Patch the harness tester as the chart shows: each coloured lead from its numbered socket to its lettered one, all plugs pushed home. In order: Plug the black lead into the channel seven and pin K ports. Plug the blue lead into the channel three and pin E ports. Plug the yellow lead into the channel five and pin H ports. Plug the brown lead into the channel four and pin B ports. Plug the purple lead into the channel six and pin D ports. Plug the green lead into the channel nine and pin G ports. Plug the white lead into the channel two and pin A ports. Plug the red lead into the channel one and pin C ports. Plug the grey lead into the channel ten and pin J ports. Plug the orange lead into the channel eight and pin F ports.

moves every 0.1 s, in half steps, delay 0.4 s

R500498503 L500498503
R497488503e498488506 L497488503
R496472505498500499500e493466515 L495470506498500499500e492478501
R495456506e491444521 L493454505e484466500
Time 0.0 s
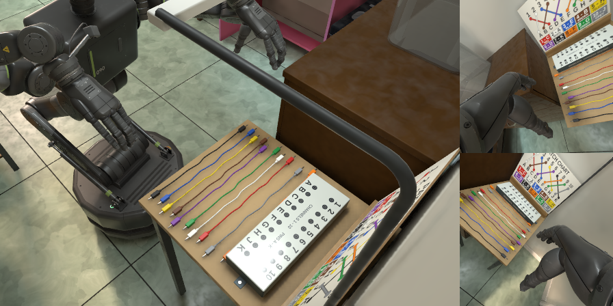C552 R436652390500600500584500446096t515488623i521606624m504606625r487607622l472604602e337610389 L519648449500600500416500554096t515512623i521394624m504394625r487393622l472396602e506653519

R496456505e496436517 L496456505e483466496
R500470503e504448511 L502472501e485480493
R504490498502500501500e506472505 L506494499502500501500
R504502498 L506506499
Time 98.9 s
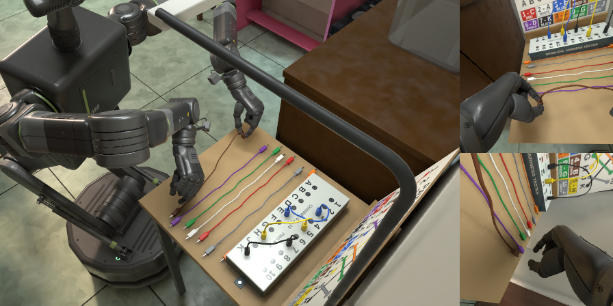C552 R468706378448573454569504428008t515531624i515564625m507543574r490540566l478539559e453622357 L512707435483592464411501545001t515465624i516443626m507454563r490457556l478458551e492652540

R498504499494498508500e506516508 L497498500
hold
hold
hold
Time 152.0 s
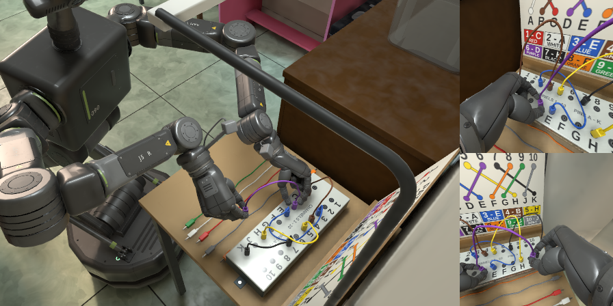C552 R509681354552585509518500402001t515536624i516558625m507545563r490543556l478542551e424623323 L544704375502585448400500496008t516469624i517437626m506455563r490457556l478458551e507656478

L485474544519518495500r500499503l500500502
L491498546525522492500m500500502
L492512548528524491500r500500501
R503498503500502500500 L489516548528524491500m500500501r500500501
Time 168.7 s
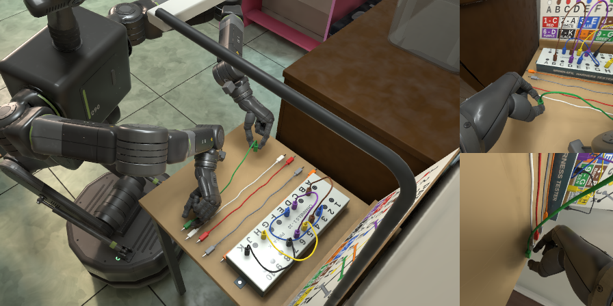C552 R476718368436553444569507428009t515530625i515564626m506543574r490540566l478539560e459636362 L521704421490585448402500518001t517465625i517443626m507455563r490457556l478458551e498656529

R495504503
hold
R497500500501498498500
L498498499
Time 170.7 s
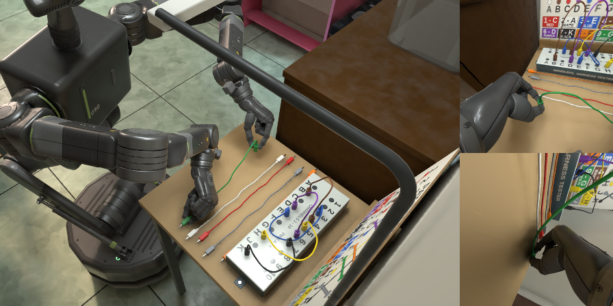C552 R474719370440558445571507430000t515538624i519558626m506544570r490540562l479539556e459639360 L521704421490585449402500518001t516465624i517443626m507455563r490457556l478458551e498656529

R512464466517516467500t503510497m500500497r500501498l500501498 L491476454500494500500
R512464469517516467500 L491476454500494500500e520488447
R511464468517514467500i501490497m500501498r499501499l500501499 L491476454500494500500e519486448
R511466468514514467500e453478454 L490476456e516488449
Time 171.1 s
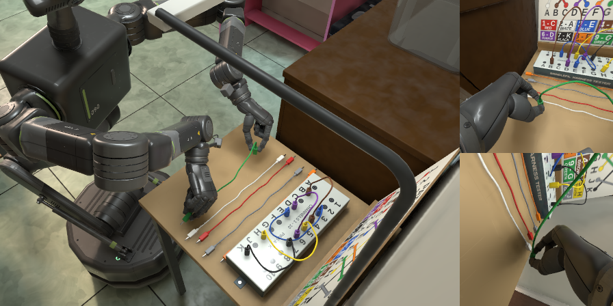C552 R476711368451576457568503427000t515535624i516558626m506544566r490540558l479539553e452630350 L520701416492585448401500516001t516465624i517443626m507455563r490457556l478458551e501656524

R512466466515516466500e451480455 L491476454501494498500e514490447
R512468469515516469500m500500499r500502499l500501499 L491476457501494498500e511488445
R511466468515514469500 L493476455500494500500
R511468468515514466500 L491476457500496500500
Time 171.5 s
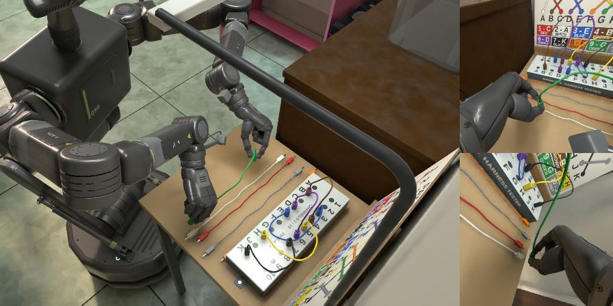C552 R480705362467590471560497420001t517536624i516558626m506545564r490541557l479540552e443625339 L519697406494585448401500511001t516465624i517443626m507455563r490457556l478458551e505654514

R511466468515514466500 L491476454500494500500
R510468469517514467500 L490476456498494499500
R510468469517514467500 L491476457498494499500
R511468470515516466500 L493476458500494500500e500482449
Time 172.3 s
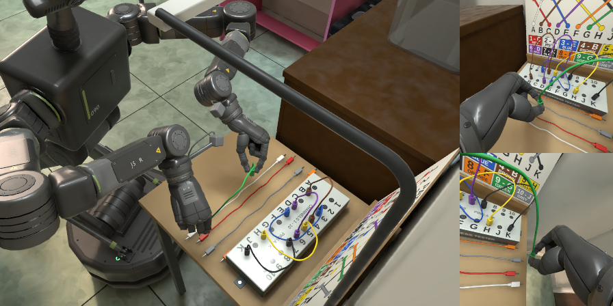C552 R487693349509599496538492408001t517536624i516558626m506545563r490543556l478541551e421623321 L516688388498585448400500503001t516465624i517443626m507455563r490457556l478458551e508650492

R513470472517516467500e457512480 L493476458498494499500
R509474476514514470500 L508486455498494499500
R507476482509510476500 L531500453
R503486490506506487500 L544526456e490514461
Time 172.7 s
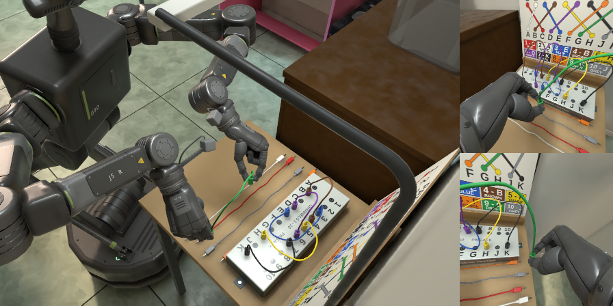C552 R490686343532595504527495404001t517536624i516558626m506545563r490543556l478541551e411625316 L515683378500586448400500500001t516465624i517443626m507455563r490457556l478458551e508647482

R503492497502504494500 L545550464t502489497i501511496e492524468
R502496501 L533564475t502487496i501513495
L521572486t503485495i502515494
L511560493t502483494i503516494
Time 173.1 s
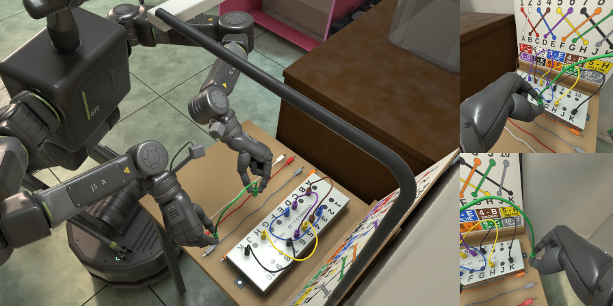C552 R493682338550586509518500402001t516536624i516558626m506545563r490543556l478541551e403628312 L519682368502585448400500497001t516465624i517443626m507455563r490457556l478458551e506646471

L504544498t502489496i502510496
L504528495t501491497i501508497
L510516490i501509497
L517508485e494500482
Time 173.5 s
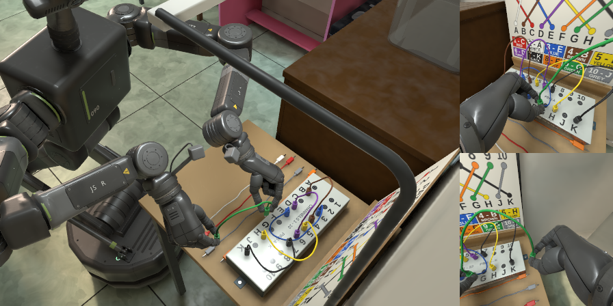C552 R494681338551585509517500401001t516536624i516558626m506545563r490543556l478541551e403628312 L525696363502585448400500497001t517465624i516443626m507455563r490457556l478458551e505652467

R499498502 L522502482
L525496479
L525496479
L525496479
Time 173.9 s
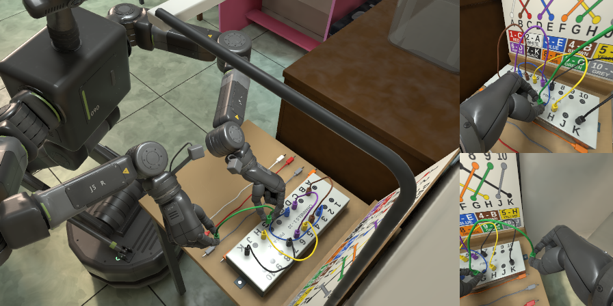C552 R493681338551585509517500401001t516536624i516558626m506545563r490543556l478541551e403628312 L527701361502585448400500497001t517465624i516442626m507455563r490457556l478458551e504657465

L522496479
L511496483
L496496492t499491498
L483496505
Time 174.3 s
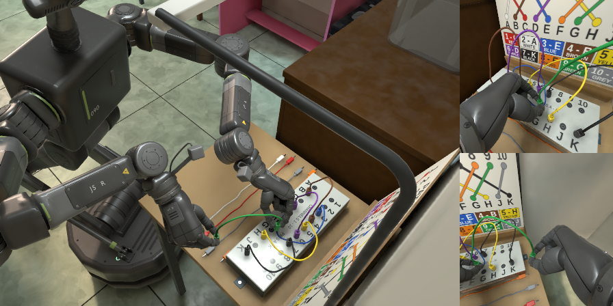C552 R493681338551585509517500401001t516536624i516558626m506545563r490543556l478541551e403628312 L532702356502585448400500497001t517465624i516442626m507455563r490457556l478458551e502657461

L475496521
L474496528e509494523
L480496528
Rt500509497i502489496 L486496517
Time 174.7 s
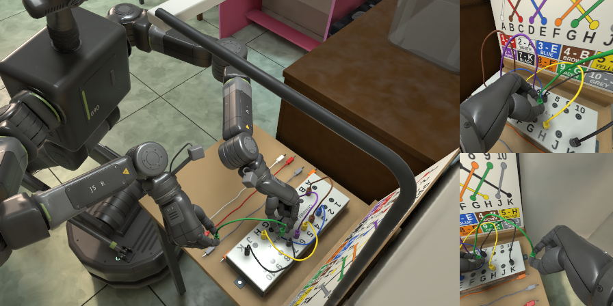C552 R493681338551585509517500401001t516536624i516558626m506545563r490543556l478541551e403628312 L533702353502585448400500497001t516465624i516442626m507455563r490457556l478458551e501657457

L492498509
hold
hold
hold
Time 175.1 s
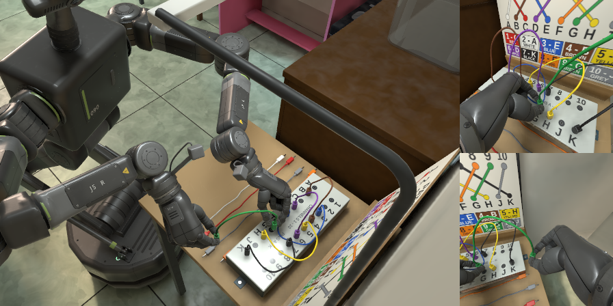C552 R493681338551585509517500401001t516536624i516558626m506545563r490543556l478541551e403628312 L529701358502585448400500497001t515465625i516442626m507455563r490457556l478458551e502656461

hold
hold
R499496507 L501496506
hold
hold
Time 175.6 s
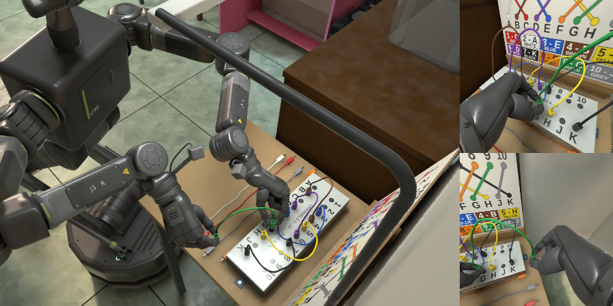C552 R493681338551585509517500401001t516535624i516558626m506545563r490543556l478541551e403628312 L528701358502585448400500497001t515465625i516442626m507455563r490457556l478458551e503656462

hold
L497500503
R500498503 L496504502
L497506503
L499506502
L500508503
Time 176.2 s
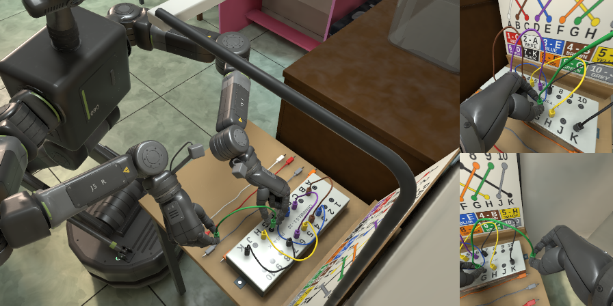C552 R493681338551585509517500401001t516535624i516558626m506545563r490543556l478541551e403628312 L529701358502585448400500497001t515465625i516442626m507455563r490457556l478458551e503656462

L497510503
hold
hold
Lt501489496i502512496
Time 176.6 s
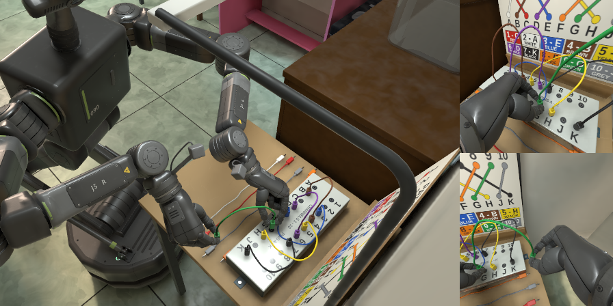C552 R494681338551585509517500401001t516535624i516558626m506545563r490543556l478541551e403628312 L528702358502585448400500497001t515465625i516442626m507455563r490457556l478458551e503657462

Lt501487496i503514495
Lt501485495i503516494
L499502502t502478491i504523490
L499508502t503474489i504527487
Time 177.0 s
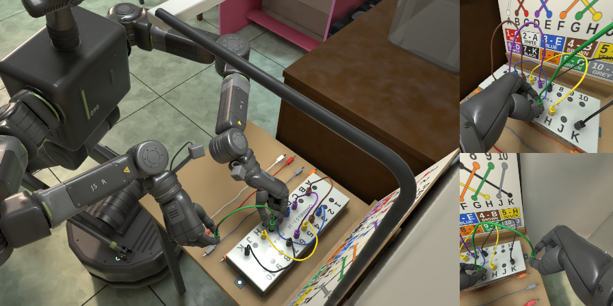C552 R493681338551585509517500401001t516535624i516558626m506545563r490543556l478541551e403628312 L528704358502585448400500497001t515465625i516442626m507455563r490457556l478458551e503658462

L497514503
L497516503
L499516504
L502518501502500501500
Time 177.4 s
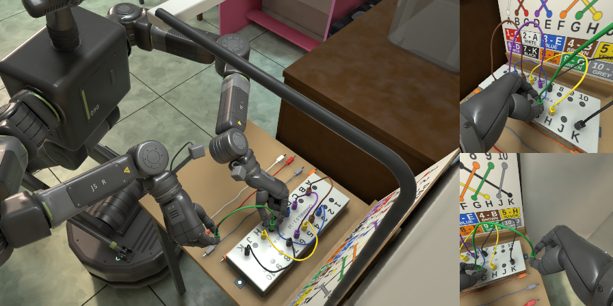C552 R494681338551585509517500401001t516535624i516558626m506545563r490543556l478541551e403628312 L528704358502585448400500497000t515464624i516443626m507455563r490457556l478458551e503658462

L501518498
Rt501511497i501490497 L497518497
L496514499
L493516502
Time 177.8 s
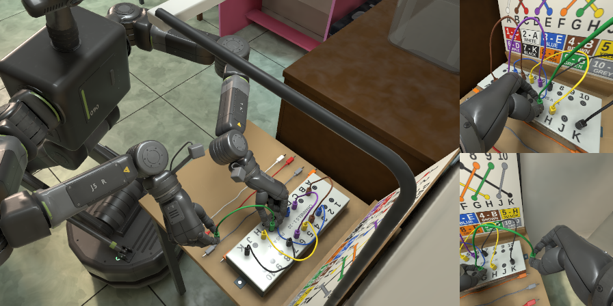C552 R493681338551585509517500401001t516535624i516558626m506545563r490543556l478541551e403628312 L528705359502585447400501497000t516463624i516443626m507455563r490457556l478458551e503659462

L495514503
L496508505
L497502503
L497496503e501490498
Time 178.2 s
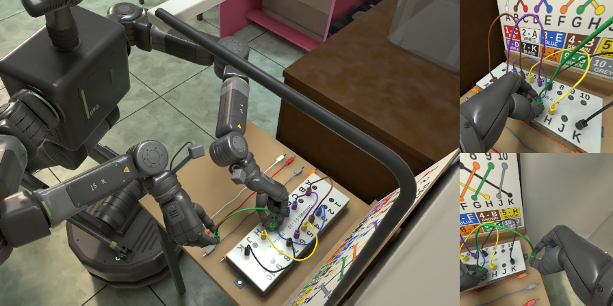C552 R493681338551585509517500401000t516536624i516558626m506545563r490543556l478541551e403628312 L528707358502585447400500497000t516463624i516443625m507455563r490457556l478458551e502660462

L497494503
L497494503
hold
R497496503
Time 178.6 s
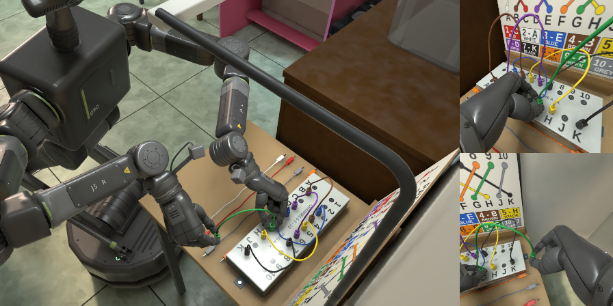C552 R494682338551585509517500401000t516536624i516559626m506545563r490543556l478541551e403628312 L528706358502585448400500497000t516463624i516443625m507455563r490457556l478458551e503660462

hold
hold
Lt501481493i503520492m500500502r500501502l501501502
L497496503500498500500t500495498i501505498m500501507r500501504l500501503
Lt499505500i499495500r500503507l501502507
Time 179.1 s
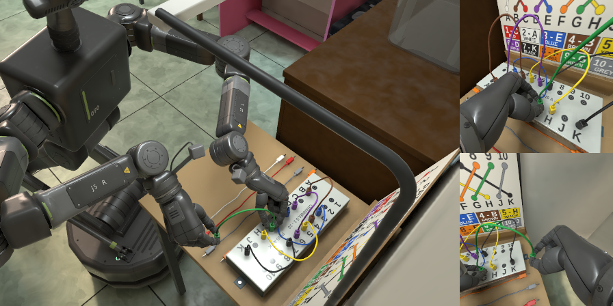C552 R494681338551585509517500401000t516536624i516559626m506545563r490543556l478541551e403628312 L528706358502585448400500497000t516464624i516443626m507455563r490457556l478458551e503659462

Lt499506500i499494499m500501508r500502507l500501504
Lt499507500i499495499r500501505
L497492503t500503500i500496500l500500502
L494476508i500499500m499500502r500500502
L489456517500502500500
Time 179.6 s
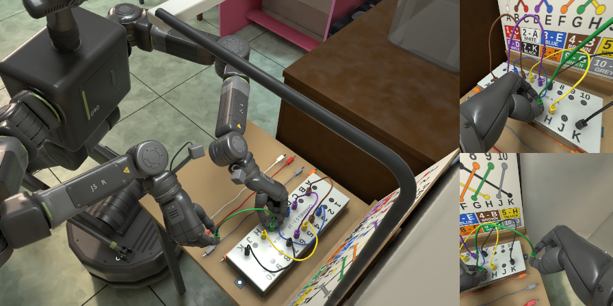C552 R493681338551585509517500401000t516536624i516559626m506545563r490543556l478541551e403628312 L528706358502586448400500496001t516465624i516441626m507456568r490459560l478459554e503659462

L483430527i500501500
R502498504 L477410535l500501501e512450530
R517498501500504500500t502509497 L477412541504504498500e509446533
R540500499500508500500 L485432547508508496500l501501501e508454538
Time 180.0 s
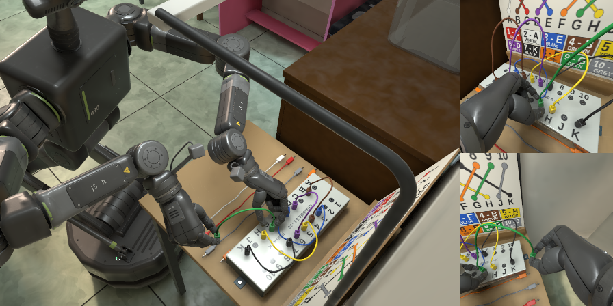C552 R494681338551585509517500401000t516536624i516559626m506545563r490543556l478541551e403628312 L527703359502586448400500496009t515470624i515436625m506457574r490460566l478460558e503658462

R569504497500514500500 L501468555517516495500
R592508495500520500500 L515496561523520493500
R600512494498522499500t501510497i502488496 L521512563528524491500
R593518493498520499500t501512496i502486495e587508548 L519514565529526490500
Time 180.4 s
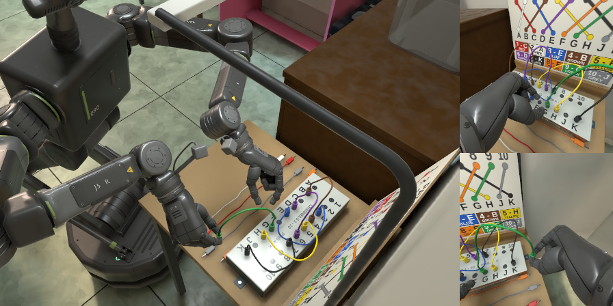C552 R496681338551585508515500401000t516536624i516558626m506545563r490543556l478541551e405628313 L523687366502586450400501498008t515470624i516437625m506457574r490460566l478461559e505649468

R566536492498514499500t501514495i503484494 L517514565529526490500
R539552490498508499500t501516494i503483493 L515512564528524491500
R518564491t502518493i504481492 L516516562528524491500
R511556493t501516494i503482493 L519516562528524491500e501486540
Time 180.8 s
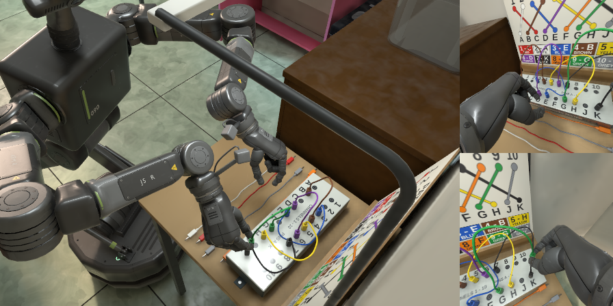C552 R515684336552586501502500400000t516536624i516558626m506545563r490543556l478541551e421628319 L526687379500593464401505513008t515470624i516437625m506457574r490460566l479461560e507644478

R510542503t500510497i501488496e516518508 L518516564529524490500
R511528512t500508497i499489496e518510512 L517516565529526490500
R513510516t501510497i501488496 L517514565526526490500
R510510516t501509497i502489496 L517518565528524491500
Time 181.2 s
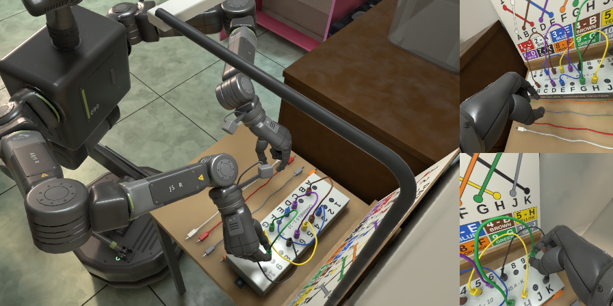C552 R523695334552586498497500400000t516537624i518558626m506545563r490543556l478541551e431633325 L530691393502599483406508532008t515470624i516437625m506457574r490460566l479461560e508642487

L518516564529524490500
R502500504 L516516559528524491500
L514514550522520492500
L508508535515514494500
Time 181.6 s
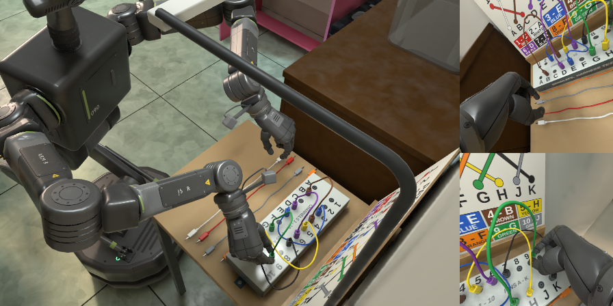C552 R525701336552585498497500400000t515536624i516558626m506545563r490543556l478541551e435636326 L534695407508600502413506550008t515470624i516437625m506457574r490460566l479461560e507640496

L502502520508506496500
L501500508
hold
hold
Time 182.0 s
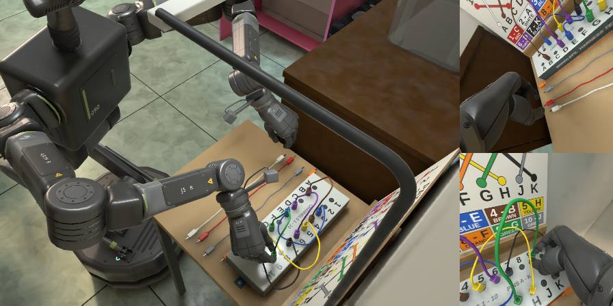C552 R526701337552585498497500400001t515536624i516558626m506545563r490543556l478541551e436637327 L538698418516597518422501563008t515470624i516437625m506457574r490460566l479461560e506639503

hold
hold
hold
R497498497 L497498500
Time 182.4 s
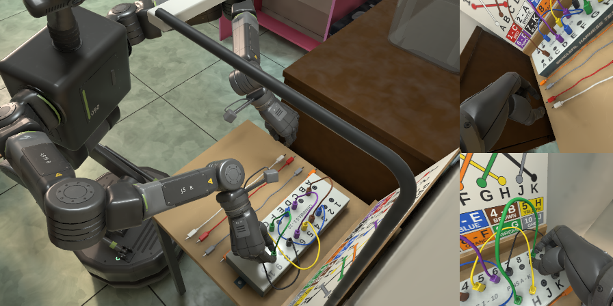C552 R526701337552585498497500400001t515536624i516558626m506545563r490543556l478541551e436637327 L539698420517597520423500564008t515470624i516437625m506457574r490460566l479461560e506639505

hold
hold
L498498499
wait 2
R499500502
R499502502
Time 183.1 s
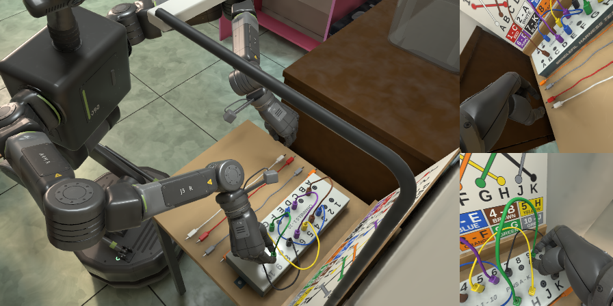C552 R526701336552585498497500400001t515536624i516558626m506545563r490543556l478541551e436637327 L538698420517597520423500564008t515470624i516437625m506457574r490460566l479461560e506639505

R499504502
R499506502
R499510502
R499510502
R497508500t501510497i501488496
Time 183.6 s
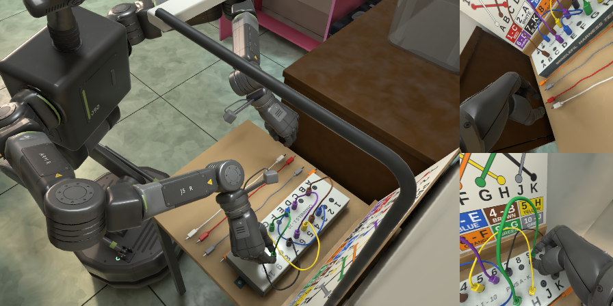C552 R526702336552585498497500400001t515536624i516558626m506545563r490543556l478541551e436637327 L538698419517597520423500564008t515470624i516437625m506457574r490460566l479461560e506639504

Rt501513496i502486495
Rt501515496i502484495
Rt501516495i503483494
Rt502518493i504481492
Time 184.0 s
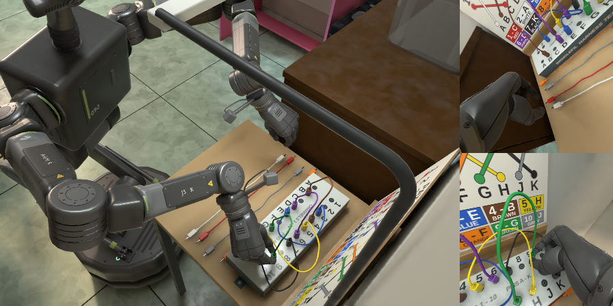C552 R526703336552585498497500400000t515536624i516558626m506545563r490543556l478541551e436638327 L538698420517597520423500564008t515470624i516437625m506457574r490460566l479461560e506639504

Rt502520493i504478491
Ri502479491
R499502502t502519493
R497508500t503522491i502476489
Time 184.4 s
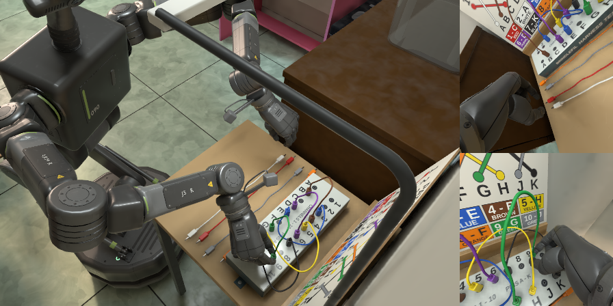C552 R526704336552585498497500400000t515536624i516558626m506545562r490543556l478541551e436639327 L538699420517597520423500564008t515470624i516437625m506457574r490460566l479461560e506640504

R497512500t503525489i501473487
R496518499t504526489i503472486
R498520499
R500522497
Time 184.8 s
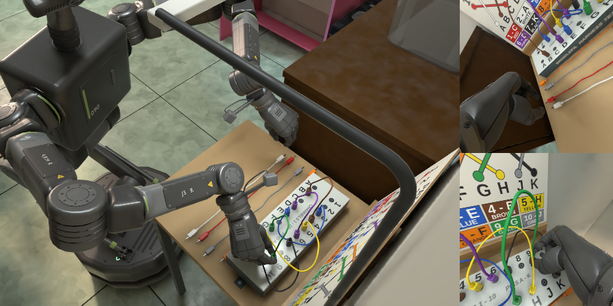C552 R526704337552585498497500400000t515537624i519557626m506545562r490543556l478541551e436639327 L538698420517597520423500564008t515470624i516437625m506457574r490460566l479461560e506639504

R501520498
R502520501
R500520503
R499522504
